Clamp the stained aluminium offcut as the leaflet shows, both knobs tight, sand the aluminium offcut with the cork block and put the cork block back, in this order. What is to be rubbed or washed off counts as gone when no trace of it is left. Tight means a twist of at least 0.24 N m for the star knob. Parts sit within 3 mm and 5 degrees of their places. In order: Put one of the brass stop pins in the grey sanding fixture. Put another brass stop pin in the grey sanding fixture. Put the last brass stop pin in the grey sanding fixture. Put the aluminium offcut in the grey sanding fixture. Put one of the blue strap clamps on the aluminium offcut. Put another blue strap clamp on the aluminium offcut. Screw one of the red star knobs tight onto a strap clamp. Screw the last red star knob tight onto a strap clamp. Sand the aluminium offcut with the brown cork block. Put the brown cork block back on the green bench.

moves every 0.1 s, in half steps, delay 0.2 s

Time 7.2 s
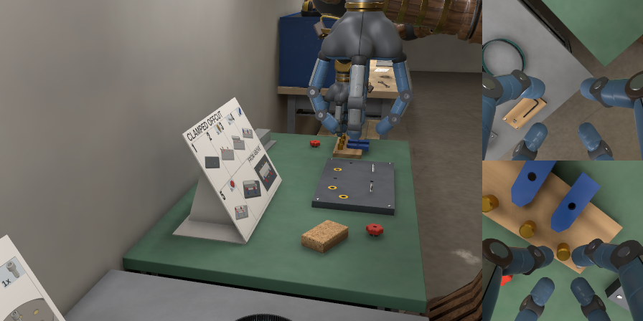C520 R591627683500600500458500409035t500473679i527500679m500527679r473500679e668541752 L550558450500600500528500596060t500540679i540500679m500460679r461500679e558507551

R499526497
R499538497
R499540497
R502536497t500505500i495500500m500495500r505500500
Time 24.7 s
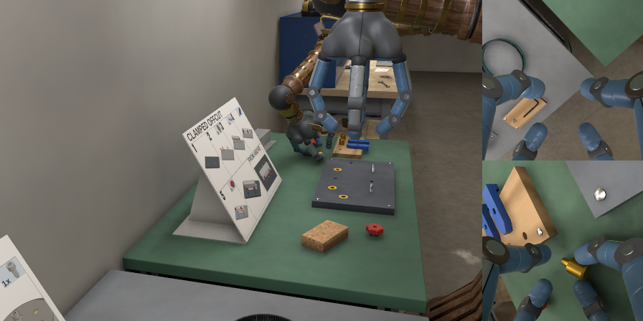C520 R570641672553574540415547525043t500469679i531500678m500532679r470500679e604539703 L550558449500600500528500596060t500540679i540500679m500460679r461500679e558507551

hold
R503500499500508500500
R503504499500514500500t500504499i498500500m500498500r503500500
R502506501500510500500t500509499i493500500m500493500r508500500
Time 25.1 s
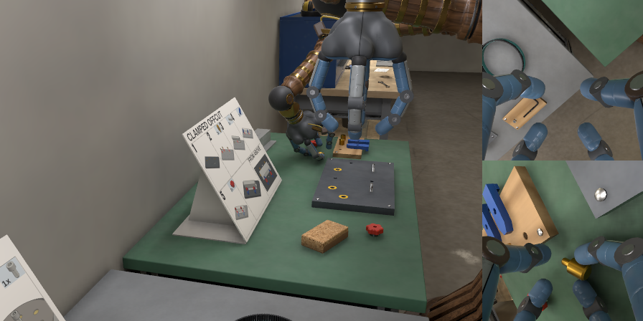C520 R570641672554574539416547527042t500469679i531500678m500530678r470500679e604540703 L550558450500600500528500596060t500540679i540500679m500460679r461500679e558507551

Rt500505500i490500501m500490501r507500500
R504502500t500504501i497500501m500496501r505500500
Ri500501500m501499500
Rt500503498i496502497m502496497r504500498
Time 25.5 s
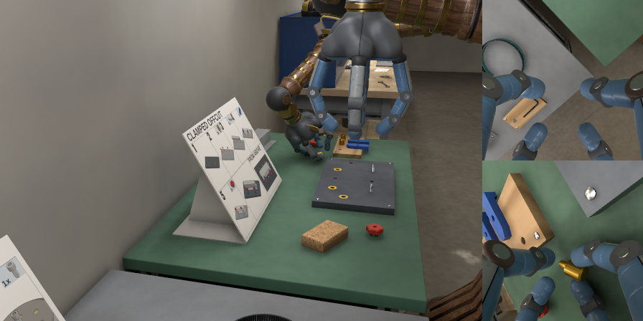C520 R570642672556574537417547530029t500476679i524498680m498524680r476500679e605541703 L550558450500600500528500596060t500540679i540500679m500460679r461500679e558507551

Rt500505496i492502495m502491495r508500495
R502500501t500506496i489501494m501489494r510500494
hold
hold
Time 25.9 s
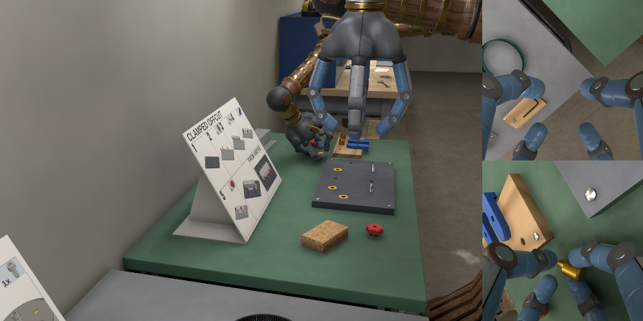C520 R570642672556574537417547530021t500481676i522497677m497522677r484500675e605541703 L550558450500600500528500596060t500540679i540500679m500460679r461500679e558507551

Rr501500500
hold
hold
hold
hold
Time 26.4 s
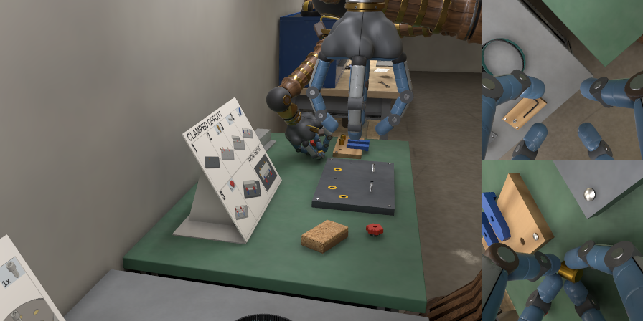C520 R570642672556574537417547530017t500483675i521496676m496520677r487500673e605541703 L550558450500600500528500596060t500540679i540500679m500460679r461500679e558507551

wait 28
R503486502
R503472502t500499500i494504497m504494497r499500500
R502466501t500498501i495504498m504495498r498500501e499476502
R501468498m504496498e492468493
R501468498498502499500i496504498r498500501e492456490
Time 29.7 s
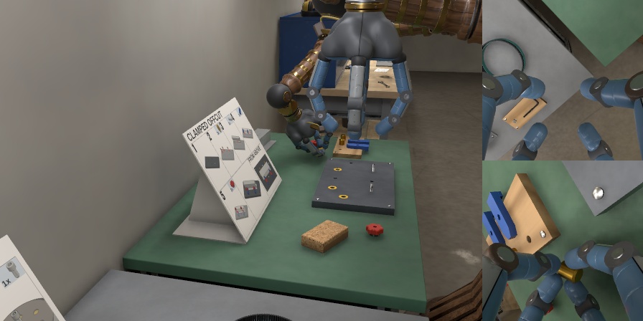C520 R570637672556575537417547530019t500482675i521496677m496520677r486500674e605538704 L550558450500600500528500596060t500540679i540500679m500460679r461500679e558507551

R504468498496500500500i496504498m504496498e492464493
R504472493493496500500
R506478490487494502500t500499500m504496498r499500501
R507484481480488502500t500499501
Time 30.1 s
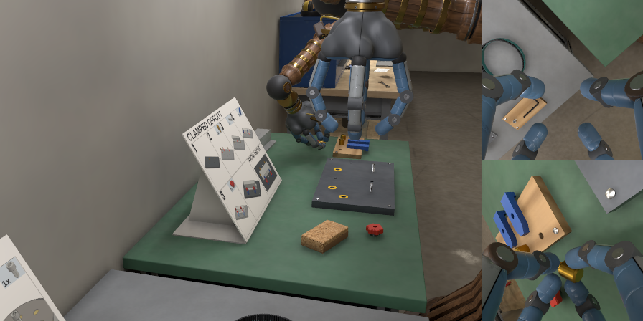C520 R570632671555575535417548528020t500481676i521496677m496521677r485500674e604530704 L550558449500600500528500596060t500540679i540500679m500460679r461500679e558507551

R509492470475484503500
R510498464469482505500i496503498
R512498465469480505500
R512498465468478506500e516508524
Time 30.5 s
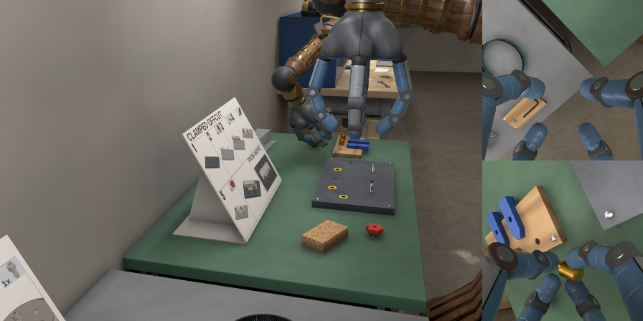C520 R572630664548584526413549506021t500480677i522497677m496521677r484500675e608529710 L550558450500600500528500596060t500540679i540500679m500460679r461500679e558507551

R510500464470478507500e519506526
R510498464470478507500e521510527
R510498464470478507500e523518528
R512500465470478510500e528538531
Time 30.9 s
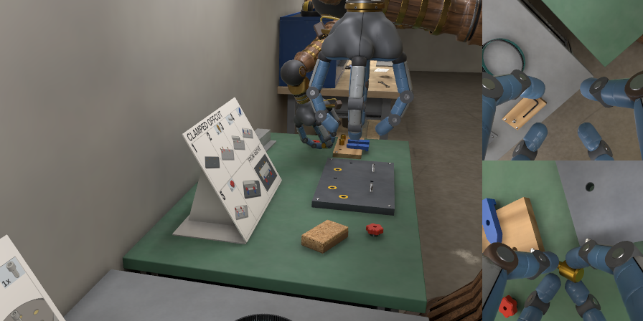C520 R573630656541590515411543484021t500480677i522497677m497521677r484500675e612530716 L550558450500600500528500596060t500540679i540500679m500460679r461500679e558507551

R512500465472476511500
R509500466474476512500
R512500465474476512500
R510498464473476514500
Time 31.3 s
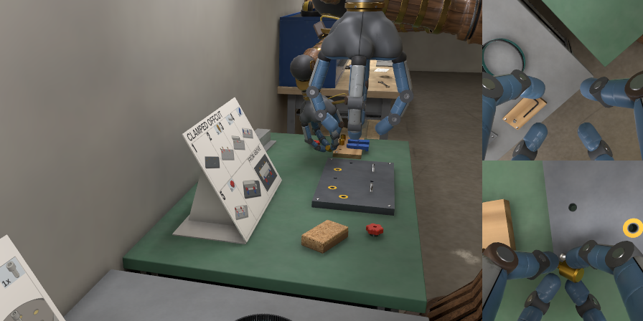C520 R574631647531595501414528457021t500480677i522497677m497521677r484500675e618536722 L550558450500600500528500596060t500540679i540500679m500460679r461500679e558507551

R510500464473476514500
R512500465475476515500
R512500465476474516500e524520519
R512500465478476517500
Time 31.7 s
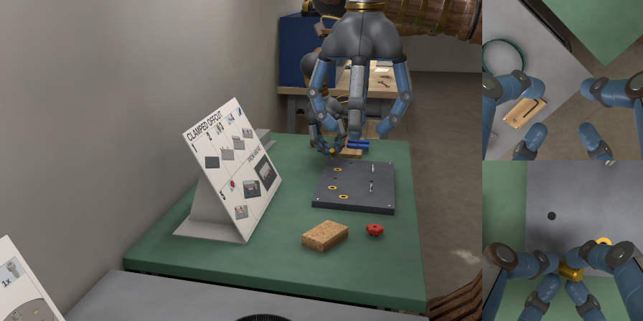C520 R576631639522597489421512440021t500480677i522497677m497521677r484500675e624542727 L550558450500600500528500596060t500540679i540500679m500460679r461500679e558507551

R510500464478476517500
R512500465477476519500
R511500467479476520500
R509500473484480516500
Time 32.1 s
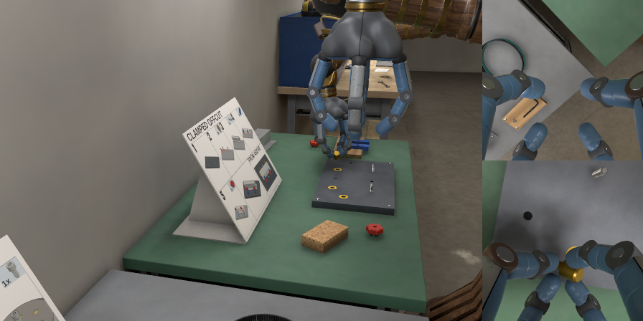C520 R577631631512597477434491426021t500480677i522497677m497521677r484500675e629547730 L550558450500600500528500596060t500540679i540500679m500460679r461500679e558507551

R507498481488488512500
R504498489494494506500
hold
hold
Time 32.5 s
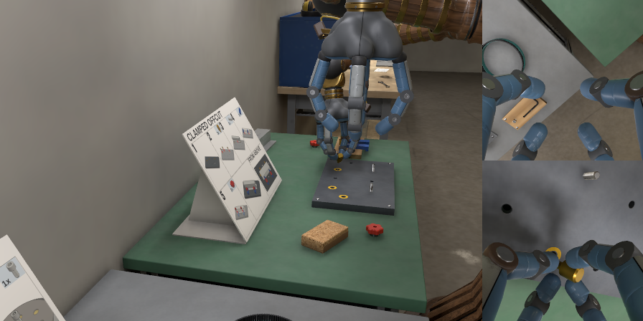C520 R578631626507595470444479420021t500480677i522497677m497521677r484500675e633551732 L550558450500600500528500596060t500540679i540500679m500460679r461500679e558507551

hold
hold
hold
hold
hold
R502498501
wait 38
R502500501499500502500
R502514501498500503500
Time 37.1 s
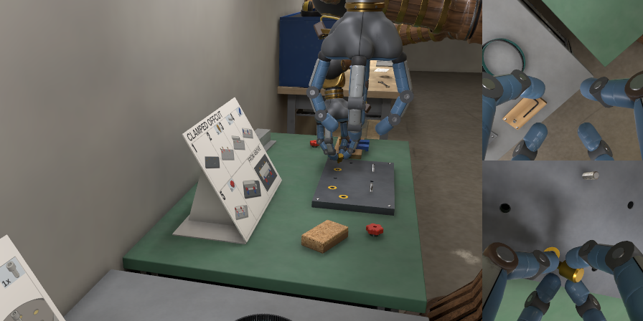C520 R578631626507595470443479420021t500480677i522497677m497521677r484500675e633551732 L550558450500600500528500596060t500540679i540500679m500460679r461500679e558507551

R503526502500502504500
R502524501500502504500e503510499
R503516499
R502512501
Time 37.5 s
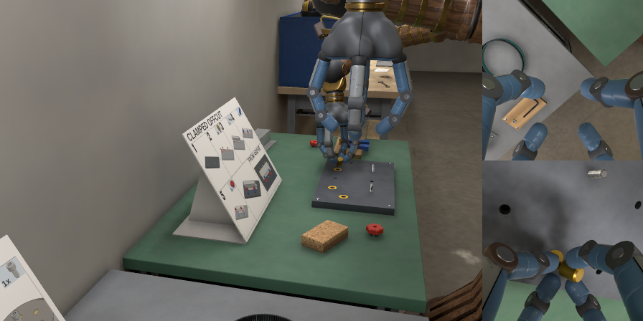C520 R578636626504595469443477421021t500480677i522497677m497521677r484500675e634553732 L550558450500600500528500596060t500540679i540500679m500460679r461500679e558507551

R502510501502500501500
R502504504506500501500
R502498504511500502500
R502496504511500502500
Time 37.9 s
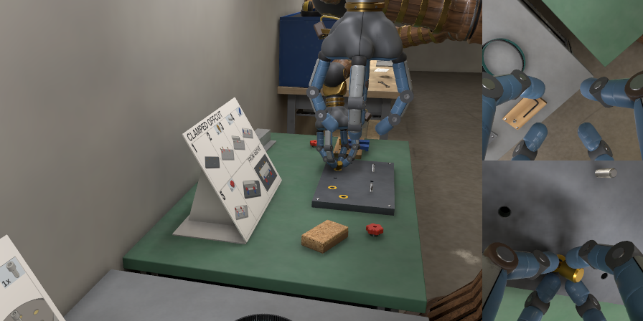C520 R578638626504596471443478421021t500480677i522497677m497521677r484500675e633554732 L550558450500600500528500596060t500540679i540500679m500460679r461500679e558507551

R501496505512500503500m503496498
R501496505512500503500
R501496503512500503500
R501496505512500503500
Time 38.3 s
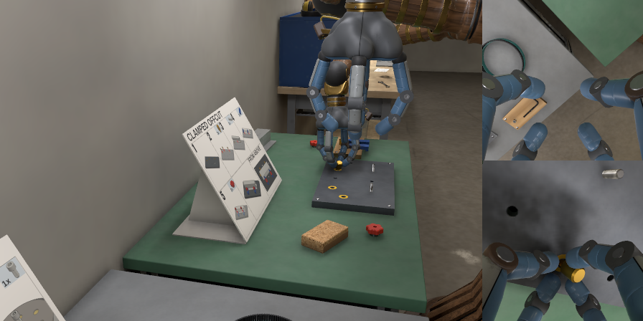C520 R578638627502598479444484419021t500480677i522497677m497521677r484500675e629550730 L550558450500600500528500596060t500540679i540500679m500460679r461500679e558507551

R501496505512500503500
R500498504512500503500
R501498505511500502500
R501498505511500502500
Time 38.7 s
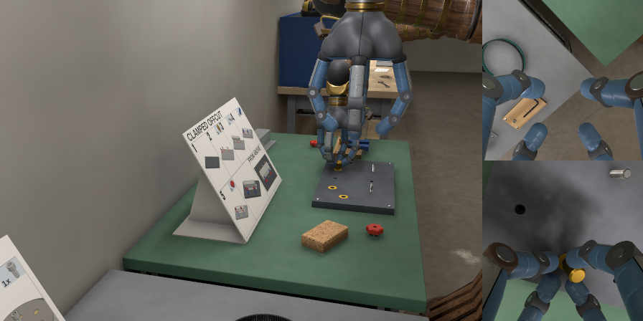C520 R577637629500599488444491418021t500480677i522497677m497521677r484500675e625547727 L550558450500600500528500596060t500540679i540500679m500460679r461500679e558507551

R501500505512500503500
R501500505511500504500
R502502504510500503500
R503506502506500501500e487494487
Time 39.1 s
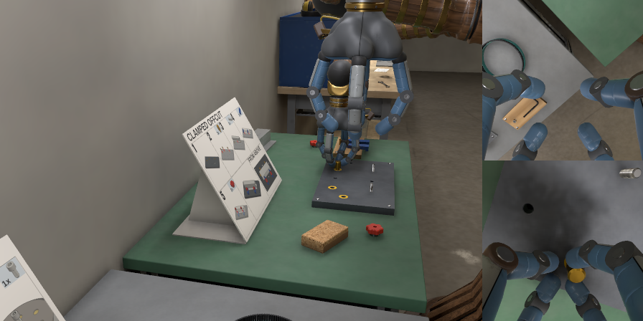C520 R577638630498600497444496417021t500480677i522497677m497521677r484500675e622544724 L550558450500600500528500596060t500540679i540500679m500460679r461500679e558507551

R502510501
hold
hold
hold
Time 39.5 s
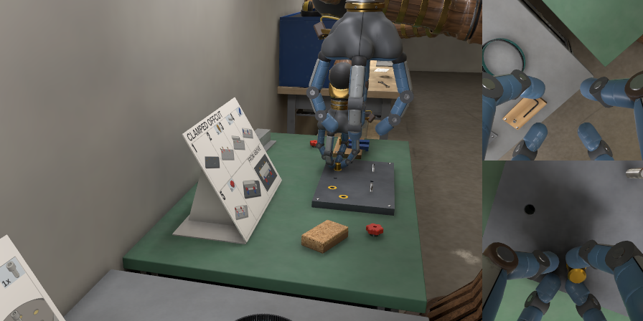C520 R577639630498600499444498417021t500480677i522497677m497521677r484500675e620543723 L550558449500600500528500596060t500540679i540500679m500460679r461500679e558507551

hold
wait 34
Ri496503499m503497499r499500500
R502498501t500496501i500503500m503501500r495500502
Rt500491502i507503501m503507501r488500503
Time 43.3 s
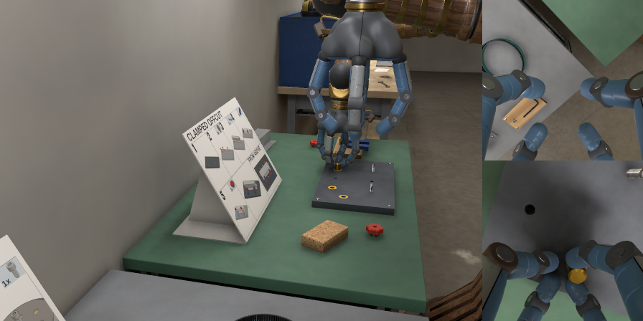C520 R577639630498600499444498417021t500480677i522497677m497521677r484500675e620543723 L550558450500600500528500596060t500540679i540500679m500460679r461500679e558507551

Rt500488502i510503502m503511502r485500503
Rt500491501i510503501m502510501
R504494500
R504476500i502500500
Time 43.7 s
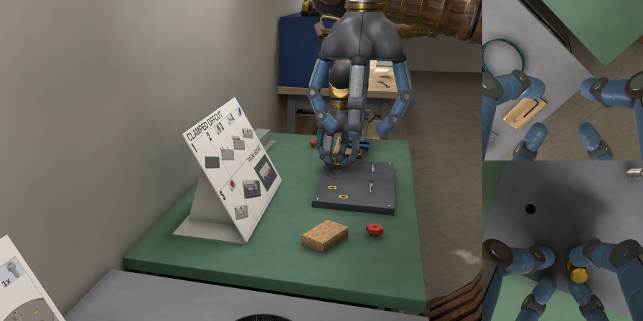C520 R577639630498600499444498417039t500470679i529499678m500529678r471500678e620543723 L550558450500600500528500596060t500540679i540500679m500460679r461500679e558507551

R504456505t500503500i497500500m500497500r503500500
R507450523500496500500t500505500i496500500r504500500
R513456545500492500500i495500500m500496500r504500500e529462534
R519470572500488500500t500502499i497500499m500498499r503500499
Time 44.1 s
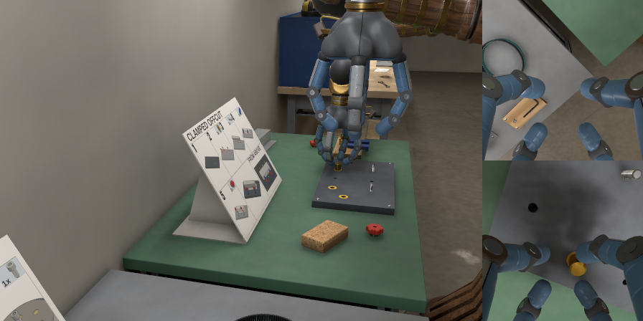C520 R577633631498600499444498417043t500469679i532500679m500532679r469500679e622539725 L550558450500600500528500596060t500540679i540500679m500460679r461500679e558507551

R526484593501484498500t500505498i493500497m500493497r507500497
R527494603499482497500t500501500i499500500m500499500r501500500
R527496603501482498500t500502499i496500499m500497499r504500499e578476556
R529498604501482498500t500502499i496500499m500496499r504500499e578472549
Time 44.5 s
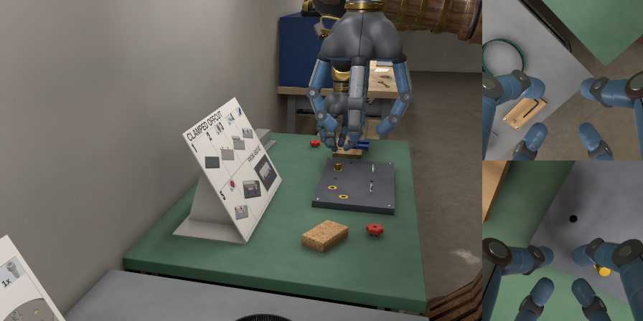C520 R582627647498600499453499412032t500474678i526500677m500526677r475500677e636533738 L550558450500600500528500596060t500540679i540500679m500460679r461500679e558507551

R529498604501482498500t500498501i502500501m500501501r498500501e583476548
R527500603501482498500e582480542
R527498603501482498500e580484534
R528498601501482498500m500502501e581480532
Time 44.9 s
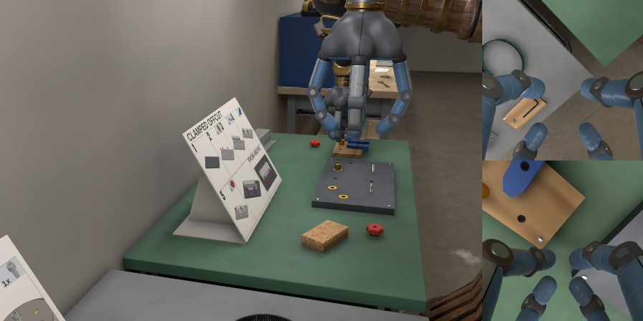C520 R588627670499600499466499406032t500474678i525500677m500525677r476500677e655527749 L550558450500600500528500596060t500540679i540500679m500460679r461500679e558507551

R528498596501484498500e575480527
R521498578503488499500
R515500553502490501500
R508500526
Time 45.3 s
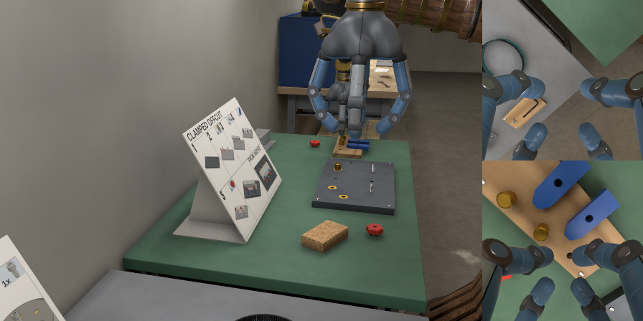C520 R594627693500600499480499402036t500473679i527500678m500528679r473500678e672523754 L550558450500600500528500596060t500540679i540500679m500460679r461500679e558506551

hold
hold
R501498498
hold
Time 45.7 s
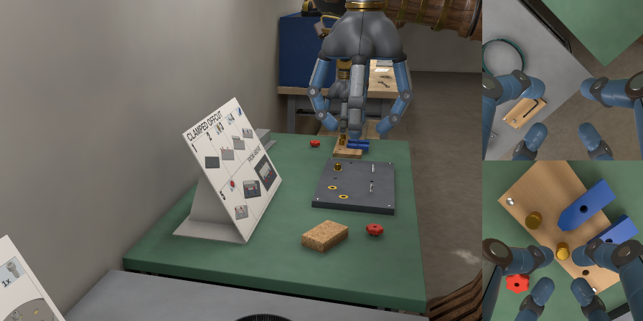C520 R595627697500600499482499402036t500473679i528500678m500528679r473500678e675523755 L550558450500600500528500596060t500540679i540500679m500460679r461500679e558507551

hold
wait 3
R502516497
R502534497501500498500
R501540498
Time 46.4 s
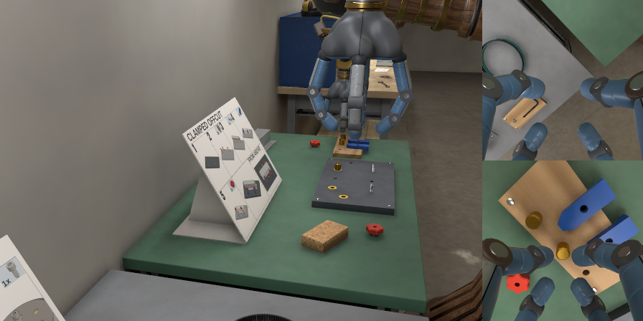C520 R595628697500600500482500402036t500473679i528500678m500528679r473500678e675524755 L550558450500600500528500596060t500540679i540500679m500460679r461500679e558507551

R501538498t500503500i498500500m500498500r502500500
R502534497t500505500i496500500m500496500r504500500
R501530498t500505500m500495500
R501516498t500505500i496500500m500495500r505500500
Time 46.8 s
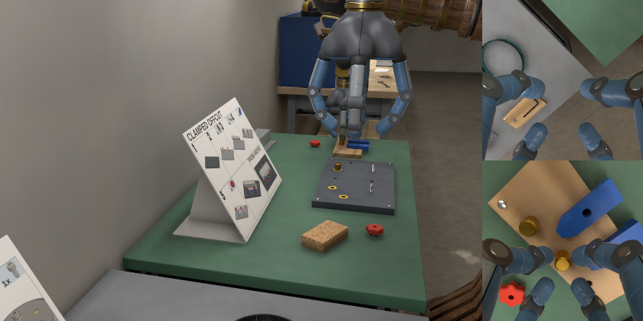C520 R594637696501600500482500402032t500475679i526500679m500526679r474500679e673530754 L550558450500600500528500596060t500540679i540500679m500460679r461500679e558507551

Rt500505500i496500500m500495500r504500500
R503498499t500505500i496500500m500495500r505500500
Rt500505500i495500500m500495500r505500500
Rt500501500i495500500m500495500r505500500
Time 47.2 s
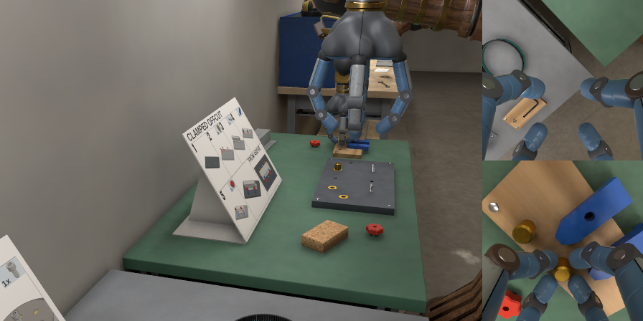C520 R594639696501600500482500402020t500481679i521500679m500520679r479500679e673532754 L550558450500600500528500596060t500540679i540500679m500460679r461500679e558507551

Ri495500500m500499500r505500500
Rt500502499i499500500m500498499r501500499
Rt500507497i494500496m500492496r508500496
Rt500512494i487500492m500485492r514500491
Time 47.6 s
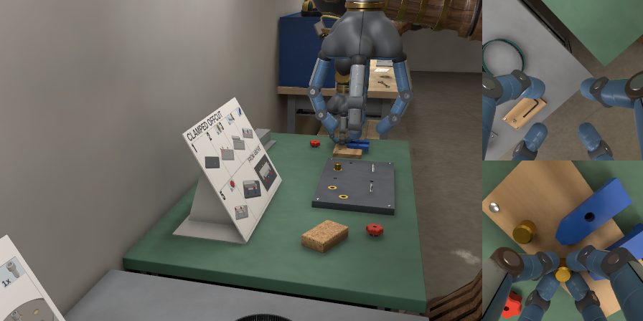C520 R594639696500600500482500402018t500482680i518500680m500519680r482500680e673532754 L550558450500600500528500596060t500540679i540500679m500460679r461500679e558507551

Rt500514493i482500490m500481489r519500489
R501494498i483500490
R501478498e497484501
R500460496501498503500t500512493e497470501
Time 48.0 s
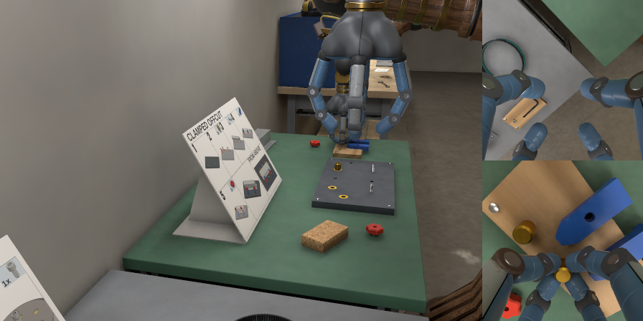C520 R594639696501600500482500402014t500484679i517500678m500518679r483500679e673531754 L550558450500600500528500596060t500540679i540500679m500460679r461500679e558507551

R499452483i484499491
R496456465
R487466441
R481476419
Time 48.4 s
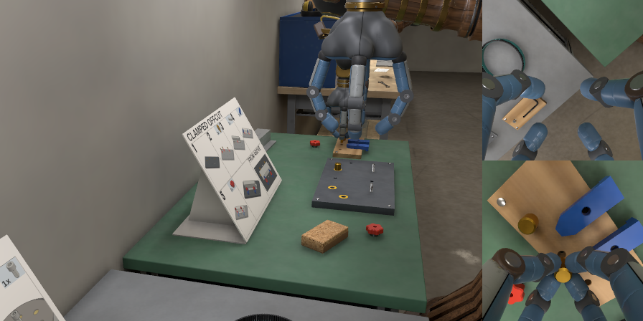C520 R594631694499600500483500402014t500484679i517500678m500518679r483500679e671526754 L550558450500600500528500596060t500540679i540500679m500460679r461500679e558507551

R477482402e414506469
R476486397e408506463
R477488395e408510459
R479488396e410514452
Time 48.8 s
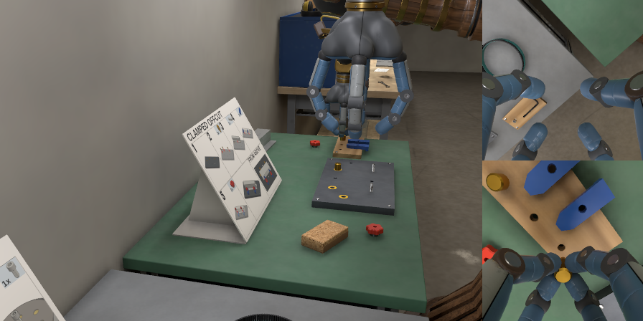C520 R589626676499600501483500402014t500484679i517500678m500518679r483500679e655526748 L550558450500600500528500596060t500540679i540500679m500460679r461500679e558507551

R478488398e409512445
R476488397e413514443
R477490395e414516437
R477488395e417516432
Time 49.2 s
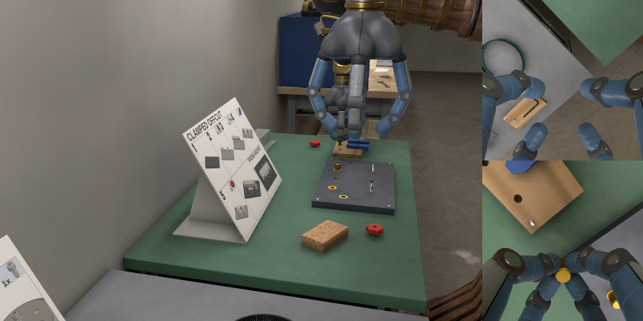C520 R583624651500600501483501402014t500484679i517500678m500518679r483500679e635529737 L550558450500600500528500596060t500540679i540500679m500460679r461500679e558506551

R478488398e421508426
R479490399e425508422
R478492398e431512421
R478496398e436514420
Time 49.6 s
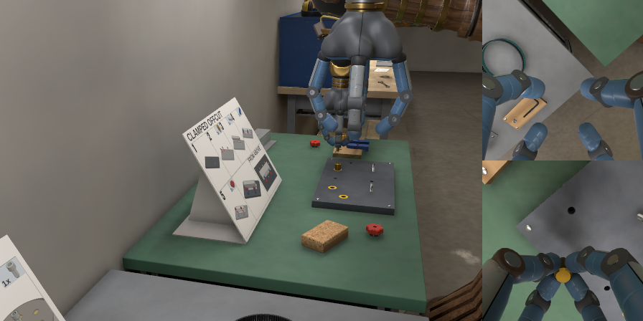C520 R578622631500600501483501402014t500484679i517500678m500518679r483500679e617530721 L550558450500600500528500596060t500540679i540500679m500460679r461500679e558506551

R478504398e439518412
R478508398e444516410
R478514400e451522410
R480518406e460526415
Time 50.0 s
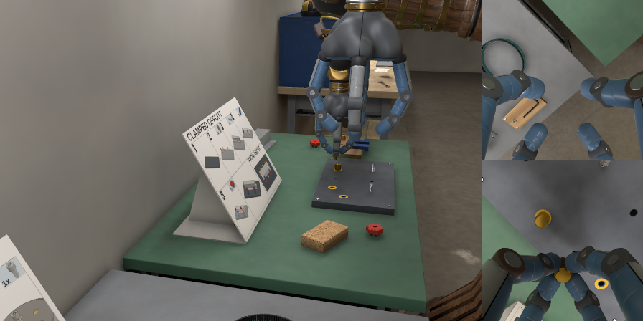C520 R571623605500600501483501402014t500484679i517500678m500518679r483500679e603533702 L550558449500600500528500596060t500540679i540500679m500460679r461500679e558507551

R484518425e471524431
R490514447e482518452
R496506476e491506476
R500502496
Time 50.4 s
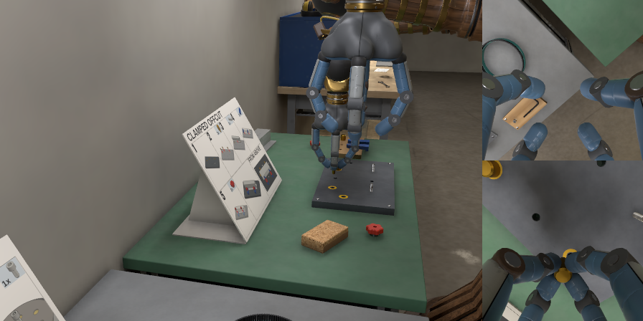C520 R567627588500600501483501402014t500484679i517500678m500518679r483500679e596537686 L550558449500600500528500596060t500540679i540500679m500460679r461500679e558506551

hold
hold
hold
hold
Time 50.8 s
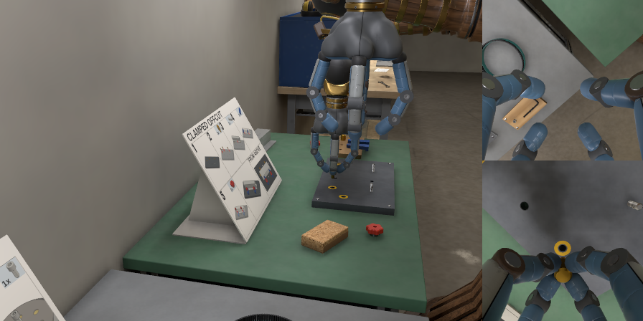C520 R567627587500600500483500402014t500484679i517500678m500518679r483500679e596537685 L550558450500600500528500596060t500540679i540500679m500460679r461500679e558507551

R503498502
hold
R502498504
hold
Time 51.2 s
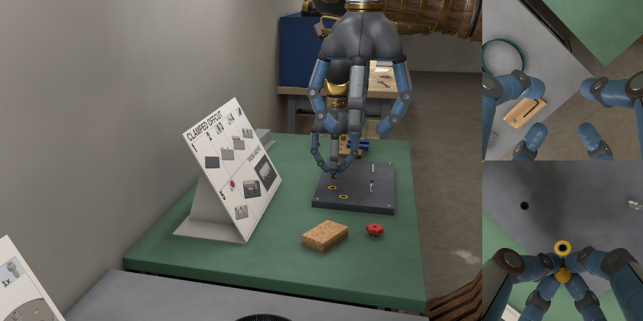C520 R567627587500600500483500402014t500484679i517500678m500518679r483500679e596537685 L550558449500600500528500596060t500540679i540500679m500460679r461500679e558507551

hold
hold
R503516502
R503530502
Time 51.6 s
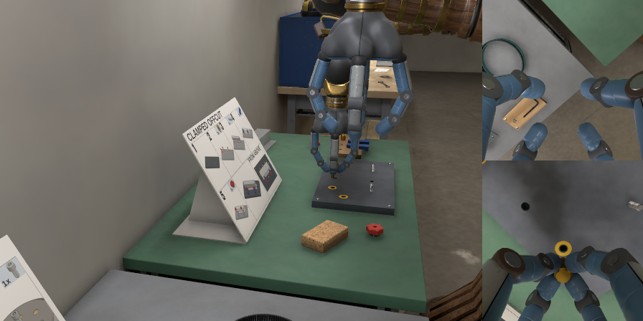C520 R567627587500600500483500402014t500484679i517500678m500518679r483500679e596537686 L550558450500600500528500596060t500540679i540500679m500460679r461500679e558507551

R504530500
R503520499
R502516501i484498491m501481489r518501490
R503514502
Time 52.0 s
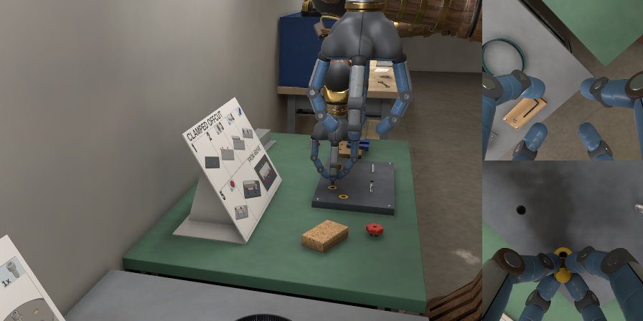C520 R567633587500600500483500402014t500484679i517500678m500518679r483500679e596541685 L550558450500600500528500596060t500540679i540500679m500460679r461500679e558507551

R504514500
R503512502
R502512501e500506496
R502512501e500506496
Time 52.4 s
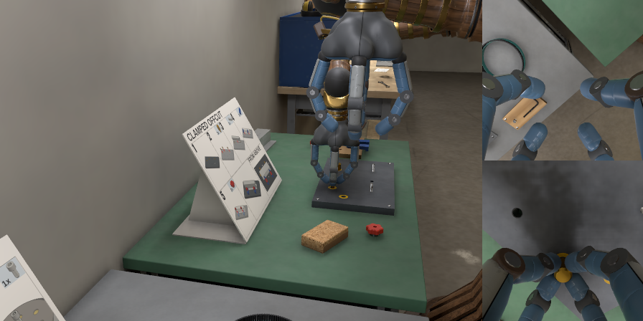C520 R567637587500600500483500402014t500484679i517500678m500517679r483500679e596543685 L550558450500600500528500596060t500540679i540500679m500460679r461500679e558507551

Re499502497
R503502502
hold
hold
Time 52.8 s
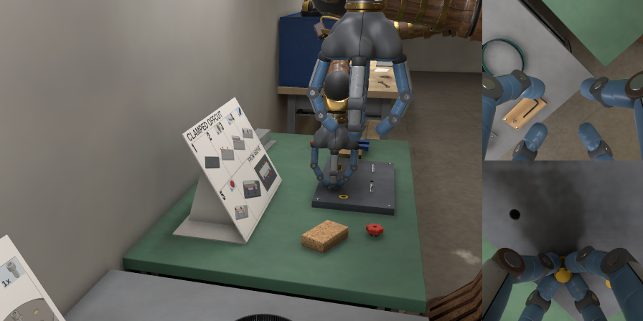C520 R567638587500600500483500402015t500484679i517500678m500518679r483500679e596543684 L550558450500600500528500596060t500540679i540500679m500460679r461500679e558507551

Rt500509495i488499493m500486492r513501492
R502498501t500503499i496500498m500495498r505500498
Rt500499500i501500500m500501500r499500500
Rt500499500i501500500m500501500r499500500
Rt500498500i501500500m500502500r498500500
R503496502t500498499i502500499m500502499r498500499
R503476502t500494499i506500499m500505499r494500499
R504456505t500491500i509500500m500508500r492500500
R507450523i507500501
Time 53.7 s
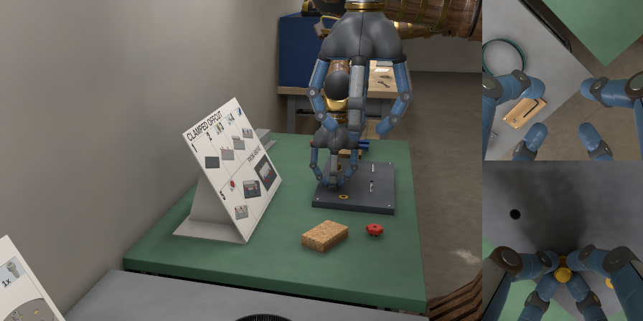C520 R567638587500600500483500402020t500481679i520500678m500520679r480500679e596542685 L550558450500600500528500596060t500540679i540500679m500460679r461500679e558506551

R514456546e514472543
R519470572e528476570
R523484593r499500500e540486585
R527494603e549494590
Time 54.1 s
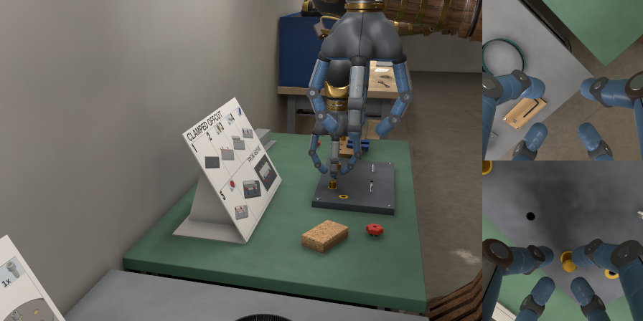C520 R569628594499600500483500402036t500472679i527500678m500528679r473500679e600537695 L550558449500600500528500596060t500540679i540500679m500460679r461500679e558506551

R528498605e554494589
R529498604e557492583
R527498603501502498500e561486581
R529500604e564484576
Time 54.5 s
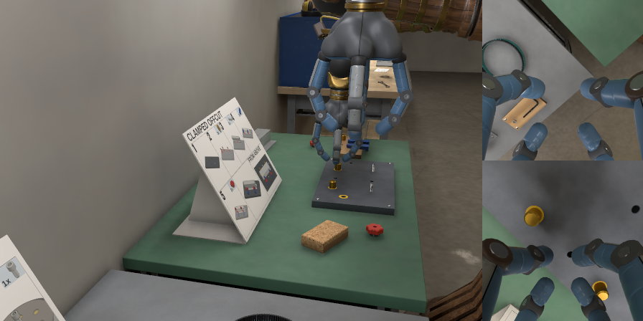C520 R575627619499600500483500401036t500472679i527500679m500528679r472500679e612534715 L550558450500600500528500596060t500540679i540500679m500460679r461500679e558506551

R528500605501500498500
R526498604
R526498604e580486569
R529498604e581484563
